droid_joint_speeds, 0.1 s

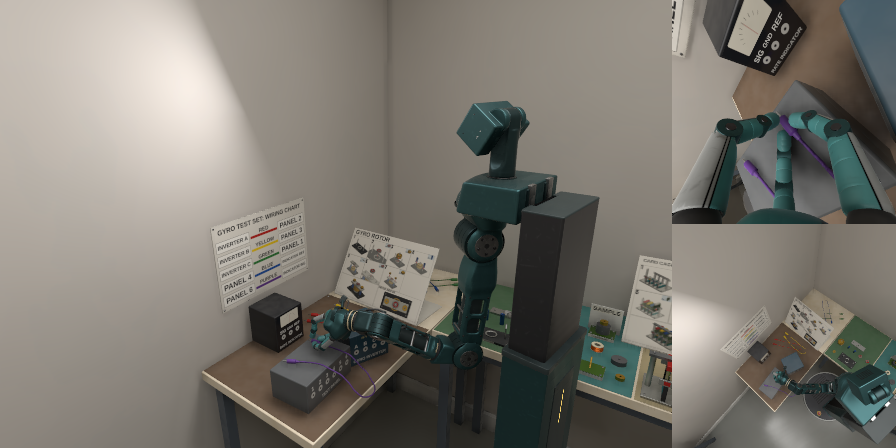R joints -53 -2 122 -52 -47 -137, 447 278 116, 70 23 -68, -65 -21 -73, 15, tips 0 -15 152, 14 8 152, -14 8 152. Torso joints 632. Base. Camera -456 961 867, 72 -62 -31, -67 -75 -4

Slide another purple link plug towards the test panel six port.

[0.00, 0.00, 0.00, 0.00, 0.00, 0.00, 1.00, 0.000, 0.068, -0.040, -0.080, -0.046, -0.067, 0.089, -0.045, -0.068, 0.000, 0.000, 0.000, 0.00]
